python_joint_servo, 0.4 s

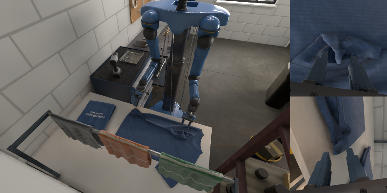R joints 6 -30 111 15 -22 73, 432 -232 870, 87 0 -50, 50 0 87, 32. L joints 9 -8 108 14 -62 159, 521 238 879, 63 -11 -77, -17 -99 0, 42. Torso joints 736. Base. Camera 1180 174 1902, -63 -26 -74, -36 93 -2
right.servo_j([0.105, -0.522, 1.938, 0.253, -0.384, 1.282])
right.gripper.move(0.032)
left.servo_j([0.155, -0.144, 1.877, 0.237, -1.074, 2.771])
left.gripper.move(0.042)
torso.move(0.736)
base.move(0.000, 0.000, 0.000)

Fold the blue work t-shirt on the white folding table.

right.servo_j([0.099, -0.486, 1.880, 0.252, -0.361, 1.284])
right.gripper.move(0.036)
left.servo_j([0.151, -0.136, 1.831, 0.239, -1.036, 2.765])
left.gripper.move(0.040)
